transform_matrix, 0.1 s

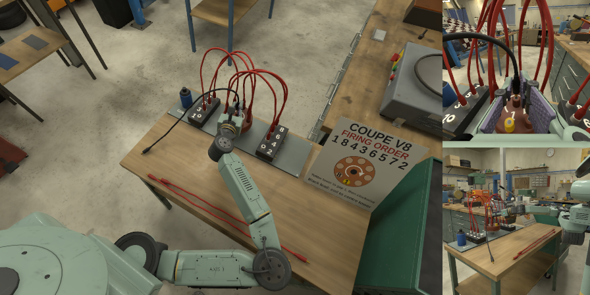R 843 43 185, 94 26 -24, 27 -96 -1, 14. Base. Camera 320 -214 851, 42 27 -86, 53 -85 -1
matrix: 0.229 0.269 0.935 0.843 0.056 -0.963 0.263 0.043 0.972 -0.008 -0.236 0.185; gripper: 0.014
base: 0.000 0.000 0.000

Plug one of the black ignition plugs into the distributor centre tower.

matrix: 0.221 0.274 0.936 0.853 0.058 -0.962 0.268 0.046 0.974 -0.005 -0.228 0.175; gripper: 0.000
